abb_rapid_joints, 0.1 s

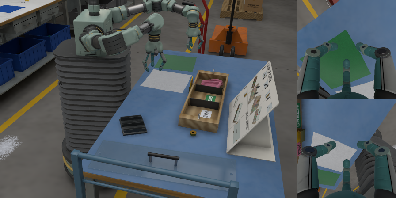R joints 120 60 -102 121 -108 115 42, 390 -293 161, 0 1 -100, -94 34 0, 57, tips 0 -36 147, 32 19 147, -32 18 147. L joints 104 26 -108 68 -116 102 -3, 635 227 93, 11 14 -98, 98 -20 8, 49, tips 0 34 147, 28 -16 147, -28 -16 147. Torso joints 265. Base. Camera 454 -1820 831, -5 87 -49, 100 7 1
T_ROB_R: MoveAbsJ [120.1,60.3,-102.3,121.2,-108.2,114.8,41.9], vmax, fine, tool0;
T_ROB_R: g_MoveTo 57.3;
T_ROB_R: Set_thumb [0.0,-36.4,146.8];
T_ROB_R: Set_index [32.1,18.6,147.1];
T_ROB_R: Set_middle [-31.6,18.3,146.8];
T_ROB_L: MoveAbsJ [104.3,25.8,-107.6,68.1,-116.0,102.5,-2.6], vmax, fine, tool0;
T_ROB_L: g_MoveTo 49.1;
T_ROB_L: Set_thumb [0.0,33.5,146.7];
T_ROB_L: Set_index [27.9,-16.0,147.0];
T_ROB_L: Set_middle [-27.9,-15.8,146.6];
Set_torso [265.4];
Set_base [0.0,0.0,0.0];

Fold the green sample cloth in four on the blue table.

T_ROB_R: MoveAbsJ [112.6,51.1,-97.7,120.0,-107.1,108.2,56.8], vmax, fine, tool0;
T_ROB_R: g_MoveTo 57.8;
T_ROB_R: Set_thumb [0.0,-36.8,146.8];
T_ROB_R: Set_index [32.0,18.4,147.0];
T_ROB_R: Set_middle [-31.4,18.0,146.7];
T_ROB_L: MoveAbsJ [100.0,36.8,-101.1,78.9,-111.4,102.2,15.4], vmax, fine, tool0;
T_ROB_L: g_MoveTo 58.0;
T_ROB_L: Set_thumb [0.0,37.3,146.6];
T_ROB_L: Set_index [32.0,-18.5,146.9];
T_ROB_L: Set_middle [-31.9,-18.3,146.6];
Set_base [0.0,0.1,0.0];
